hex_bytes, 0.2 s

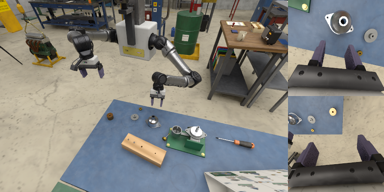R -297 426 632, 4 100 -6, -99 5 16, 94. L 71 657 615, -7 92 -38, -98 1 20, 48. Base. Camera 787, -2 69 73, 100 2 0

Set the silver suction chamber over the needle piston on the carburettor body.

8008008008008008000008008008008008008007C3800800800
